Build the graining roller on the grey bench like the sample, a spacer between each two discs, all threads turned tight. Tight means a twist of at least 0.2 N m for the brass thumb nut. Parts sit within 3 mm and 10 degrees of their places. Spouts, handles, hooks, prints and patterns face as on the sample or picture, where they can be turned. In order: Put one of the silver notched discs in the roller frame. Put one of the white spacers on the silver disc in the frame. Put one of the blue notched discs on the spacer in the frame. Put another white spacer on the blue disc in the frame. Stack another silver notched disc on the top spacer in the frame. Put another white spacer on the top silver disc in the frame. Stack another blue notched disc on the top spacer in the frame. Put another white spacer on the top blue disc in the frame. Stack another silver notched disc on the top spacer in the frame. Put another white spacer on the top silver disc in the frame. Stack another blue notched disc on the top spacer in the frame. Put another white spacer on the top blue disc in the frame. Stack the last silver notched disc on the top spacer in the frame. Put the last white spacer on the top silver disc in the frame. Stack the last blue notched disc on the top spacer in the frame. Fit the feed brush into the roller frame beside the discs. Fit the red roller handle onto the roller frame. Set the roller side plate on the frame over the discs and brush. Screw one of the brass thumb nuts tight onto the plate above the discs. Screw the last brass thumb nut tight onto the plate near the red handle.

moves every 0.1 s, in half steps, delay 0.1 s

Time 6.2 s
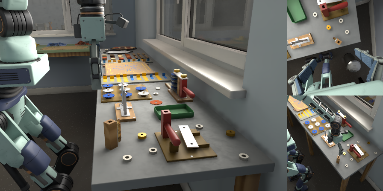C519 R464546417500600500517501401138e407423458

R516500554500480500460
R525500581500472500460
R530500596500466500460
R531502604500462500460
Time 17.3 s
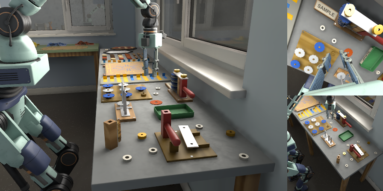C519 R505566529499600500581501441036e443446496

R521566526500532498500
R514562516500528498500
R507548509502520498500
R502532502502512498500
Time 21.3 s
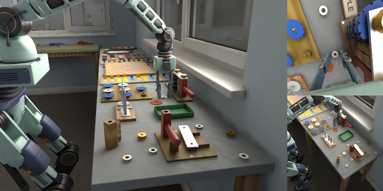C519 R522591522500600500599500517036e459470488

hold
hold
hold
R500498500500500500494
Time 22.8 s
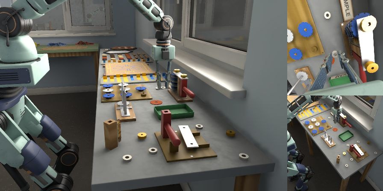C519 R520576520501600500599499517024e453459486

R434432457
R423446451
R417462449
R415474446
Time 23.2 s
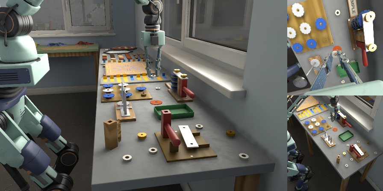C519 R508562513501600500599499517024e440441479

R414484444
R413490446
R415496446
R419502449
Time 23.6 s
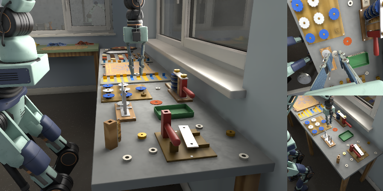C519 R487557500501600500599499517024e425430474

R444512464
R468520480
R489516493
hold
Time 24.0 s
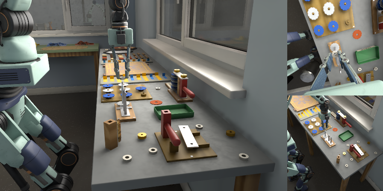C519 R475558492500600500599500517024e417425472

hold
hold
R502512498
R502524498
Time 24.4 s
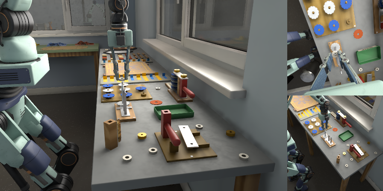C519 R474559492500600500599500517024e417425472

R502528498
R502528500
R500534500
R500546500
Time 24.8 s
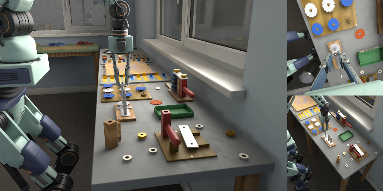C519 R475565491500600500599500517024e422428471

R500562500
R500572500
R500568500500500500500
R500552500
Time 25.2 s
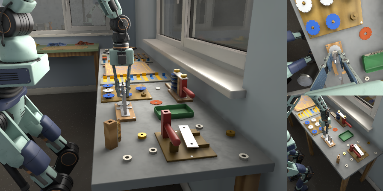C519 R475580491499600500599501517024e431434472

R500532500
R500514500
hold
hold
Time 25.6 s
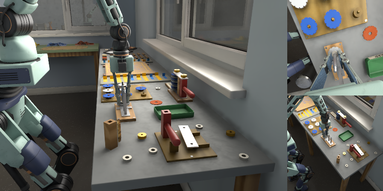C519 R475585491500600500599500517024e436438473

R500500500
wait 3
R500500500500500500510
R500500500500500500508
hold
hold
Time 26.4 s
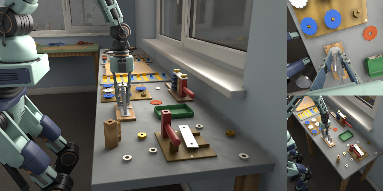C519 R475585491500600500599500517032e436438473

R500492500500500500536
R500468500
R500440500
R500414498
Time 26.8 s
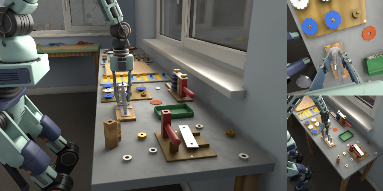C519 R475583491500600500599500517039e434437473

R499406506
R500414520
R501436544
R504474577
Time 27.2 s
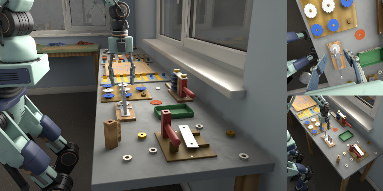C519 R475564493500600500599500517068e421427472

R505510601
R502536605
R502552589
R500572568
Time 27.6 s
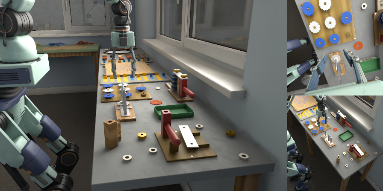C519 R475564512499600499599501517068e425429480

R501576544502502498500
R502564520
R501540506
R500520500
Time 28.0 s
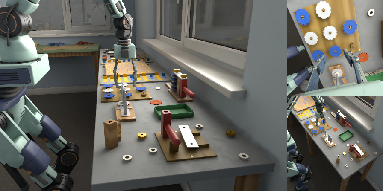C519 R476578523500600500599500516068e436438489

hold
hold
hold
R500520498
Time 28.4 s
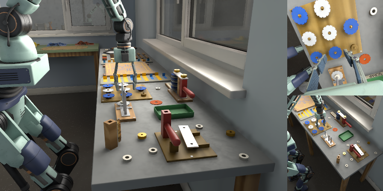C519 R476581522500600500599500516068e437439489

R500538496
R502534498
R502518500
R500508500
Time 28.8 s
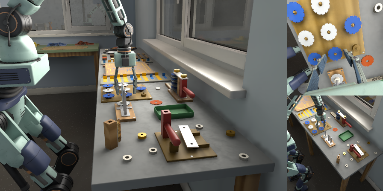C519 R476586522500600500599500516068e440442491

hold
hold
R500498500500500500482
hold
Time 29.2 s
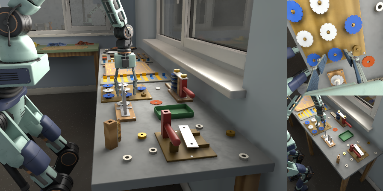C519 R476588522500600500599500516068e441443491

R500500500
hold
hold
hold
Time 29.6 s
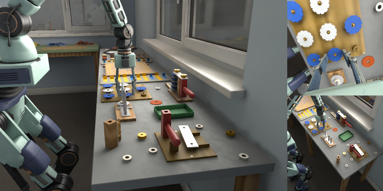C519 R476587522500600500599500516057e441443491

hold
hold
R500478500
R500452498
R501426492
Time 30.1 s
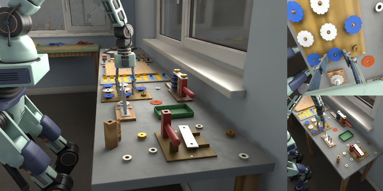C519 R476587522500600500599500516056e440442490

R500412482
R498410466
R496418445498498502500
R496436425
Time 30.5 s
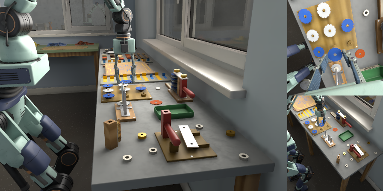C519 R476568518501600500599499516056e429432484

R498456413500500502500
R496480409
R498494413
R497510435
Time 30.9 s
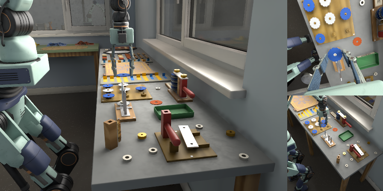C519 R475558503500600500599500517056e419426475

R498520466
R501516490
R500506498
hold
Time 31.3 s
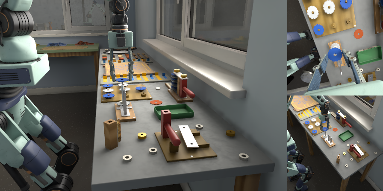C519 R474561492499600500599501517056e419426471

hold
R502510500
R502522500
R502526500
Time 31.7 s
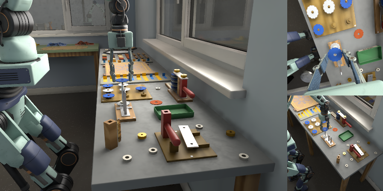C519 R474562491499600500599501517056e419426471

R500526500
R500532500
R500540500
R500554500
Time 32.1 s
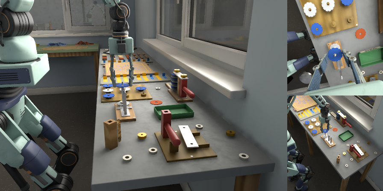C519 R475568491499600500599501517056e424429471

R500564500
R500564500
R500550500
R500530500
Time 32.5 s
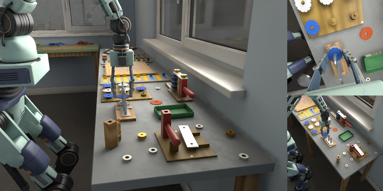C519 R475579491499600500599501517056e433436472

R500512500
hold
R500502500
hold
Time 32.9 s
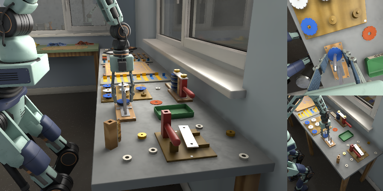C519 R475585491500600500599500517056e436438473

hold
R500500500
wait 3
R500500500500500500510
R500500500500500500508
hold
hold
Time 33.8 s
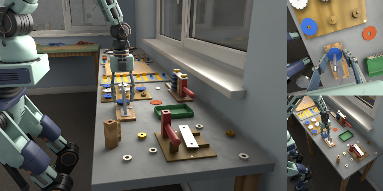C519 R475585491500600500599500517060e436438473

R498492500
R498470500
R498442500500500500472
R500416500
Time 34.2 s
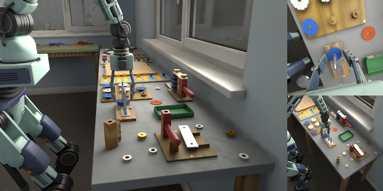C519 R475582491500600500599501517065e434436473

R504402496
R511406487500500502500
R528422469
R548460445
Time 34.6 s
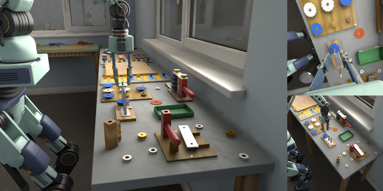C519 R475565491500600500599500517036e420427471

R567490425
R572504417500500500500
R572508417
R569512419
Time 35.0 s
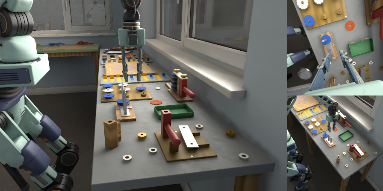C519 R488558476499600500599501517036e423430464

R571520419
R569526421
R565536425
R560550430
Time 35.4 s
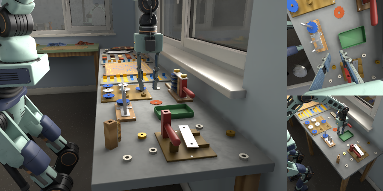C519 R503561459499600500599501517036e433440455

R553564437
R541576454
R527578471
R513564487
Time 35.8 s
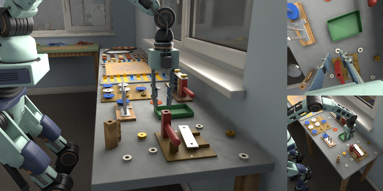C519 R515575446499600500599501517036e443455448

R504540498
R500516502
hold
R500500500
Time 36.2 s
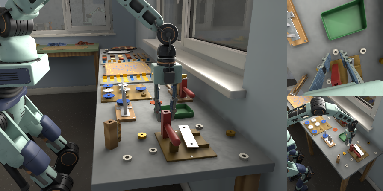C519 R516584444499600500599501517036e447462447

hold
R502508500
R502526500
R504538500
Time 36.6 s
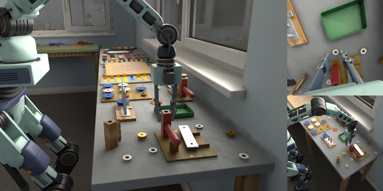C519 R517586444500600500599500517036e447462447

R504528500500500498500
R500516500
hold
hold
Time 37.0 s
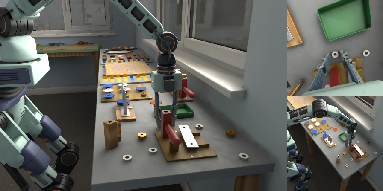C519 R517591444500600500599500517036e449465446

hold
R500500500500500500482
hold
hold
hold
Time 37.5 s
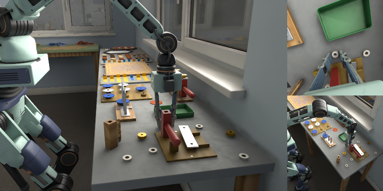C519 R517591444500600500599500517028e449466446

hold
hold
hold
hold
R500472500
